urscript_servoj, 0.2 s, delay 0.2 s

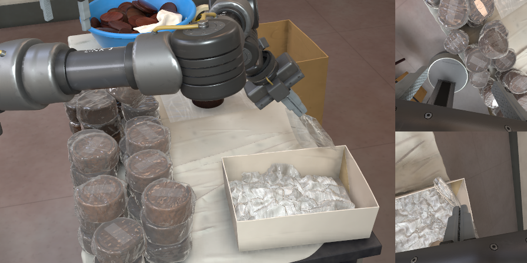R joints 120 71 -123 103 -73 -29 -103, 529 -621 966, 43 -44 -79, 51 -60 62, 1. L joints 144 -14 -130 94 -29 48 -154, 454 -57 1079, 0 0 -100, 0 -100 0, 110. Torso joints 686. Camera -423 -1016 1617, 68 47 -57, 54 -84 -4
servoj([2.0900, 1.2476, -2.1504, 1.8034, -1.2720, -0.5067, -1.8057]) # right
rq_move(253) # right
servoj([2.5134, -0.2433, -2.2678, 1.6481, -0.5066, 0.8367, -2.6814]) # left
rq_move(0) # left
set_torso([0.686])

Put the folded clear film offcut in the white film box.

servoj([2.1299, 1.4305, -2.1751, 1.7603, -1.1238, -0.6295, -2.0810]) # right
rq_move(254) # right
servoj([2.5124, -0.2420, -2.2695, 1.6486, -0.5062, 0.8360, -2.6831]) # left
